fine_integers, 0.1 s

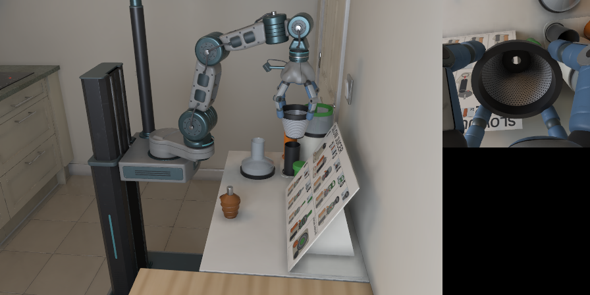R 537 -157 304, 0 0 -100, 78 63 0, 106, tips 0 -61 157, 63 0 158, 0 64 158, -63 0 158. Base. Camera 460 -1446 761, -12 90 -42, 99 12 -2
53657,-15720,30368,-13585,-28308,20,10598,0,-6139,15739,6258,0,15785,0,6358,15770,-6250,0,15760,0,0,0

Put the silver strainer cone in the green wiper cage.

55586,-11337,32925,-13560,-28302,-36,9140,0,-4998,15651,4373,0,15591,0,4359,15572,-4467,0,15579,8,0,-3
